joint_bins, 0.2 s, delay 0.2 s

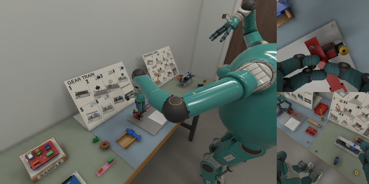R joints 66 91 13 136 -56 90 -48, 288 -199 405, 45 44 -78, 61 -79 -9, 126, tips 0 -75 146, 12 74 147, -12 74 147. L joints 50 73 -33 96 -101 94 -1, 465 398 60, -1 0 -100, 87 -50 -1, 0, tips 0 10 129, 12 -13 131, -12 -1 127. Torso joints 466. Base. Camera 30 897 589, 57 -64 -51, -76 -65 -2

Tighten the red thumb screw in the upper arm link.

128 128 128 128 128 128 128 255 128 128 128 128 128 128 128 128 128 128 128 128 128 128 127 123 0 128 128 128 128 128 128 128 128 128 128 128 128 128
